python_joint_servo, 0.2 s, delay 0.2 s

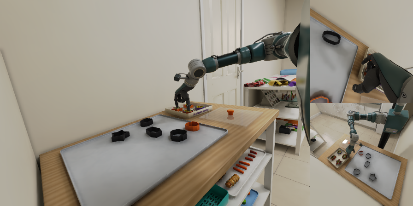R joints 108 76 -116 111 57 -62 65, 537 -356 940, 0 -1 -100, 94 -33 1, 50, tips 15 3 124, 15 91 125, 6 44 74, -10 40 66, -21 39 59. Torso joints 662. Base. Camera 128 314 1147, 65 -73 -21, -75 -65 -12
arm.servo_j([1.893, 1.326, -2.021, 1.941, 0.996, -1.075, 1.127])
arm.gripper.move(0.050)
arm.move_thumb(0.015, 0.003, 0.124)
arm.move_index(0.015, 0.091, 0.125)
arm.move_middle(0.006, 0.044, 0.074)
arm.move_ring(-0.010, 0.040, 0.066)
arm.move_little(-0.021, 0.039, 0.059)
torso.move(0.662)
base.move(0.000, 0.000, 0.000)

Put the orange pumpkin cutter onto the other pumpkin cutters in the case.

arm.servo_j([1.884, 1.281, -2.083, 2.264, 0.837, -1.355, 1.644])
arm.gripper.move(0.049)
arm.move_index(0.015, 0.090, 0.125)
arm.move_little(-0.021, 0.039, 0.060)
